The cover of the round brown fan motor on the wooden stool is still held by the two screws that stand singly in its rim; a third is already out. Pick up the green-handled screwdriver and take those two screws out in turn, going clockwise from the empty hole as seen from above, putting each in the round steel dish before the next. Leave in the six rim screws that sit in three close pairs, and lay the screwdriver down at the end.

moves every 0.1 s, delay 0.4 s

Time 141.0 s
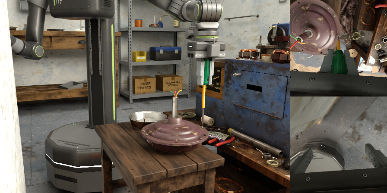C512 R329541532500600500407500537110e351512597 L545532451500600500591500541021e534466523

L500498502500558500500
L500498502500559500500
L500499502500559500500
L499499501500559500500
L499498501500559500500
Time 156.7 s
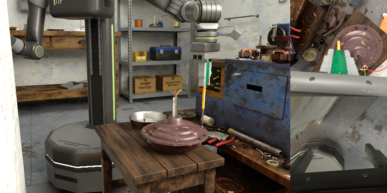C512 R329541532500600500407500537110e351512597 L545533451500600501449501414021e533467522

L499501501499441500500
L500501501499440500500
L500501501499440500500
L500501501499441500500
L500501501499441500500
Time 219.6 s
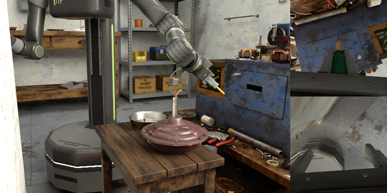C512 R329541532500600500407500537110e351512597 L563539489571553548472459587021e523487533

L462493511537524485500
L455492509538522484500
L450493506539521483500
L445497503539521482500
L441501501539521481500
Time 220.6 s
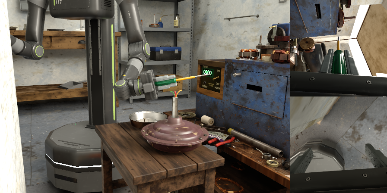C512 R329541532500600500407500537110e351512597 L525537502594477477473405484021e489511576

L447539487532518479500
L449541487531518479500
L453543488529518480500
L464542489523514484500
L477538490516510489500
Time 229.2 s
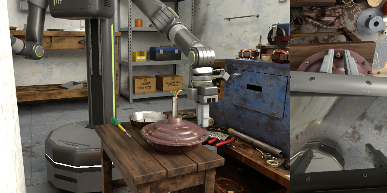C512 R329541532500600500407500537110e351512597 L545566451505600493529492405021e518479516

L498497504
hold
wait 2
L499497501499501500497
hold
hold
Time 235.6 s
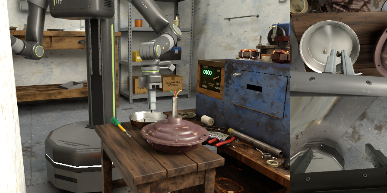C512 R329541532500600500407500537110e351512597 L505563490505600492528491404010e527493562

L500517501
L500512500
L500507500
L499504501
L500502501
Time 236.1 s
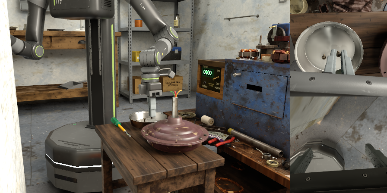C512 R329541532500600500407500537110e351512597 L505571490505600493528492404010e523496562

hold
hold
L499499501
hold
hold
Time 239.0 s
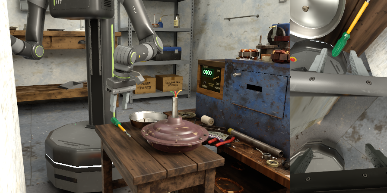C512 R329541532500600500407500537110e351512597 L472566497486597521423503436047e504506555

hold
hold
L499504502
L499510503
L499514504
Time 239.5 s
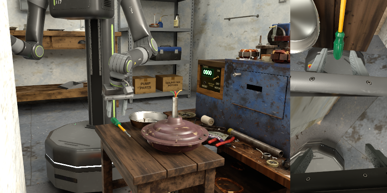C512 R329541532500600500407500537110e351512597 L470571498488595528408500461047e499507551

L499515504
L499513503
L499509501
hold
hold
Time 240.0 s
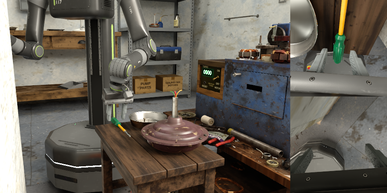C512 R329541532500600500407500537110e351512597 L470576499488595528408500461047e498508552

L500499501
hold
L500500501500500500460
L500500501500500500460
L500499500500500500460
L500499500500500500460
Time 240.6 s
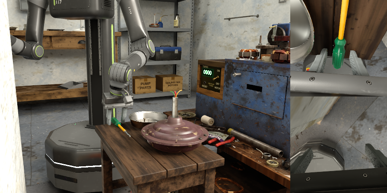C512 R329541532500600500407500537110e351512597 L469580499488595528408500461047e496508552

L499499501500500500472
hold
hold
hold
hold
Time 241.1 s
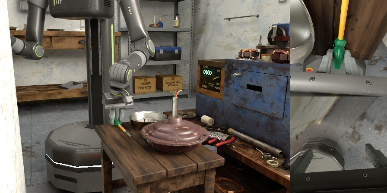C512 R329541532500600500407500537110e351512597 L469580499488595528408500461023e496508552

hold
L500492501
L499483500500498499500
L495474495499489499500
L489469490498477498500
L487475483498464497500
L487485476498454497500
L491492469498450497500
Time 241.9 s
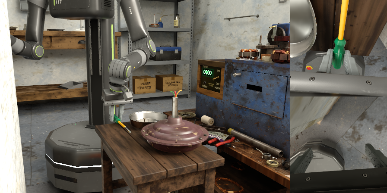C512 R329541532500600500407500537110e351512597 L469575499487595528409500458023e497508552

L496494465498450498500
L501496462498450498500
L506497461498449498500
L510498459498449499500
L513500458498449500500
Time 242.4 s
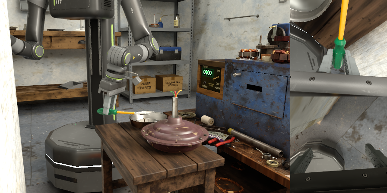C512 R329541532500600500407500537110e351512597 L463565486478597510465501406023e500506550

L515501457498449500500
L517502458498450500500
L520503459497450500500
L523504460496450500500
L525505461496450500500
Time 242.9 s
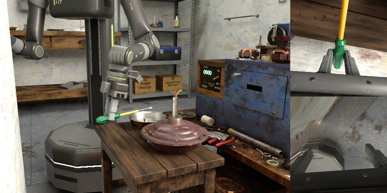C512 R329541532500600500407500537110e351512597 L468565463482597486558499418023e501504541

L525506463496451501500
L522511470496458501500
L518517479497468501500
L509520490498482500500
L503518499
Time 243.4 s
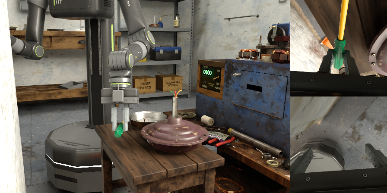C512 R329541532500600500407500537110e351512597 L480568440502596472600498500023e495500527

L500513503
L499507502
L499503502
hold
hold
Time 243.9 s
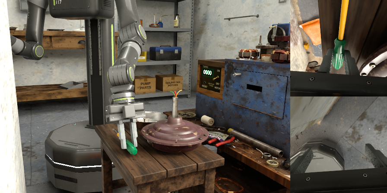C512 R329541532500600500407500537110e351512597 L487578432513595471592499539023e486494514

hold
hold
L500499502500500500521
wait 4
L499497501
hold
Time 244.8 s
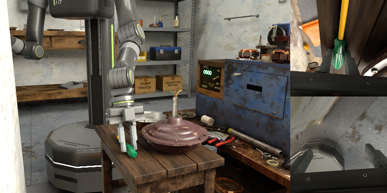C512 R329541532500600500407500537110e351512597 L487580432513595472592499539028e484494513

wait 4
L500498502
hold
hold
hold
L499490503500500500536
L498481506
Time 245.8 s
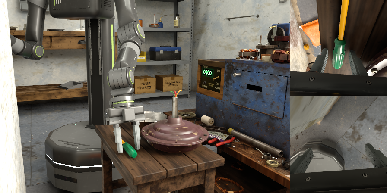C512 R329541532500600500407500537110e351512597 L487580432513595472592499539044e484494513

L497468509
L495457512
L494451513
L495453513
L496465510
L498478506
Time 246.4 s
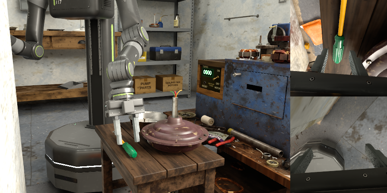C512 R329541532500600500407500537110e351512597 L486572434513595472592499539044e490497519

L498490503
L499496501
hold
hold
hold
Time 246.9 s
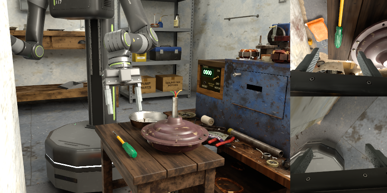C512 R329541532500600500407500537110e351512597 L484551439513595471592499539080e498498525

hold
hold
L500500500
hold
hold
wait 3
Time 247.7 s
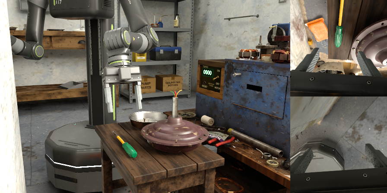C512 R329541532500600500407500537110e351512597 L484551439513595472592499539080e498497525

hold
hold
hold
hold
hold
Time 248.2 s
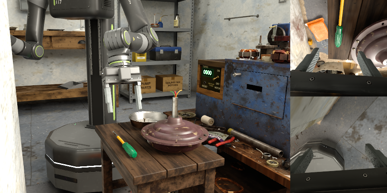C512 R329541532500600500407500537110e351512597 L484551439513595472592499539080e498497525

hold
hold
hold
hold
hold
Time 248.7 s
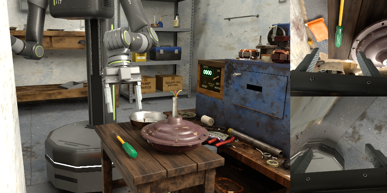C512 R329541532500600500407500537110e351512597 L484551439513595472592499539080e498497525

done
